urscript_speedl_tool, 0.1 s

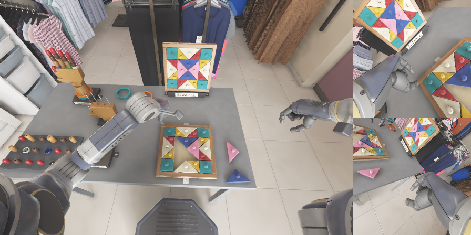R 400 466 295, 0 100 0, -54 0 84, 15, tips 15 26 124, 15 68 125, 7 44 75, -10 40 66, -21 39 60. L -56 545 377, 0 100 -1, -25 0 -97, 14, tips 15 -27 124, 15 -68 125, 6 -43 73, -10 -40 66, -21 -39 60. Base. Head 2 55. Camera 618, 0 82 57, 100 0 0

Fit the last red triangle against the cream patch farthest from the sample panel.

speedl(in_tool([0.000, 0.000, 0.000, 0.00, 0.00, 0.00]), a=5) # right
rq_move(216) # right
set_thumb([0.000, 0.000, 0.000]) # right
set_index([0.000, 0.000, 0.000]) # right
set_middle([0.000, 0.000, 0.000]) # right
set_ring([0.000, 0.000, 0.000]) # right
set_little([0.000, 0.000, 0.000]) # right
speedl(in_tool([-0.208, -0.105, 0.003, 0.03, 0.00, -0.43]), a=5) # left
rq_move(217) # left
set_thumb([0.000, 0.000, 0.000]) # left
set_index([0.000, 0.000, 0.000]) # left
set_middle([0.000, 0.000, 0.000]) # left
set_ring([0.000, 0.000, 0.000]) # left
set_little([0.000, 0.000, 0.000]) # left
set_base([0.000, 0.000, 0.00])
set_head([0.00, 0.00])
